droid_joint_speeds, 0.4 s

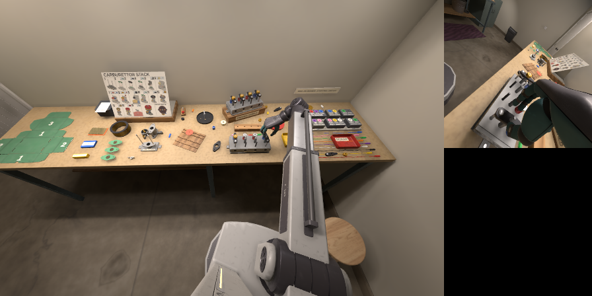R joints -3 88 200 36 -100 -106, 673 131 986, -1 0 -100, -36 93 0, 33, tips 15 23 122, 24 72 123, 7 71 123, -8 31 75, -18 30 67. Torso joints 709. Base. Camera 22 196 1678, 54 19 -82, 34 -94 0

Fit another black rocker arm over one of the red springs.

[0.00, 0.01, 0.000, 0.00, -0.01, 0.00, 0.63, 0.000, -0.003, 0.000, 0.000, 0.000, 0.000, 0.000, 0.007, 0.000, -0.002, 0.003, 0.009, -0.001, 0.004, 0.003, 0.000, 0.000, 0.000, 0.000]
